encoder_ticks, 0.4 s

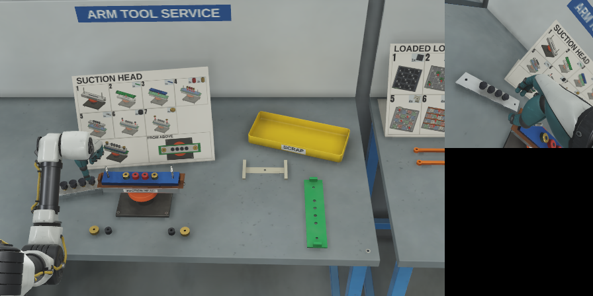R joints 32 -6 92 0 -87 -8, 586 -177 124, 0 0 -100, 99 16 0, 50, tips 15 14 125, 24 79 125, 6 79 125, -10 40 65, -22 39 59. Torso joints 404. Base. Camera -596 -681 1379, 71 6 -70, 4 -100 -5
2417,1984,3092,2050,1060,1958,50,15,14,125,24,79,125,6,79,125,-10,40,65,-22,39,59,404,0,0,2048

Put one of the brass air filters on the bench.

2401,2143,3164,2169,1007,2027,50,15,15,125,24,79,125,6,79,125,-10,40,66,-22,39,60,404,0,0,2048
